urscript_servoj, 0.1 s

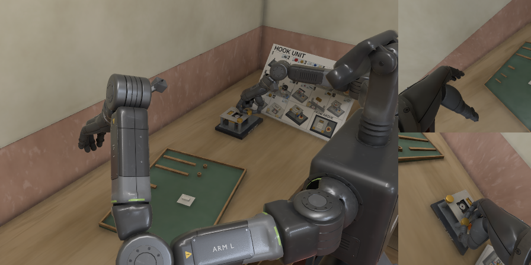R joints 74 66 -73 81 94 -54 -19, 552 -399 64, 0 0 -100, 88 48 0, 8, tips 17 31 106, 18 64 107, 7 45 63, -10 43 56, -22 42 51. L joints 88 57 -41 101 71 -106 33, 480 332 326, 0 0 -100, -100 0 0, 96, tips 15 12 123, 21 -106 124, 4 -106 125, -13 -107 122, -28 -104 102. Torso joints 287. Base. Camera -126 750 845, 53 -65 -55, -78 -63 -1
servoj([1.2989, 1.1501, -1.2684, 1.4081, 1.6382, -0.9427, -0.3252]) # right
rq_move(234) # right
set_thumb([0.017, 0.031, 0.106]) # right
set_index([0.018, 0.064, 0.107]) # right
set_middle([0.007, 0.045, 0.063]) # right
set_ring([-0.010, 0.043, 0.056]) # right
set_little([-0.022, 0.042, 0.051]) # right
servoj([1.5347, 0.9893, -0.7132, 1.7689, 1.2357, -1.8433, 0.5674]) # left
rq_move(0) # left
set_thumb([0.015, 0.012, 0.123]) # left
set_index([0.021, -0.106, 0.124]) # left
set_middle([0.004, -0.106, 0.125]) # left
set_ring([-0.013, -0.107, 0.122]) # left
set_little([-0.028, -0.104, 0.102]) # left
set_torso([0.287])
set_base([0.000, 0.000, 0.0000])

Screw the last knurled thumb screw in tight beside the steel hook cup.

servoj([1.3191, 1.1797, -1.3215, 1.5715, 1.2664, -0.9273, 0.3280]) # right
rq_move(255) # right
set_thumb([0.018, 0.039, 0.103]) # right
set_index([0.018, 0.058, 0.105]) # right
set_middle([0.007, 0.044, 0.063]) # right
set_ring([-0.010, 0.042, 0.056]) # right
set_little([-0.021, 0.042, 0.052]) # right
set_base([0.000, 0.000, -0.0005])
